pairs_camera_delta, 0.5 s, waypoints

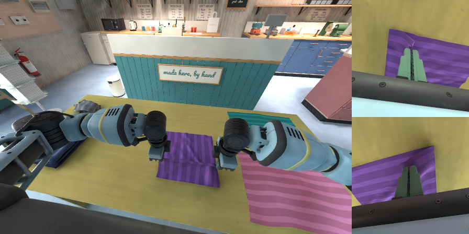R 181 201 492, 0 74 68, -14 67 -73, 2. L -65 178 515, 0 73 68, 13 -67 73, 3. Base. Head 9 43. Camera 1368, 0 -73 -68

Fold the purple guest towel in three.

R: position x=+4 y=+7 z=+46 rotation rx=+0.1 ry=+0.1 rz=+0.0 grip=-2 | L: position x=+5 y=+8 z=+47 rotation rx=+0.2 ry=+0.0 rz=+0.0 grip=+2 | base forward=+0 left=+0 turn_left=+0.0
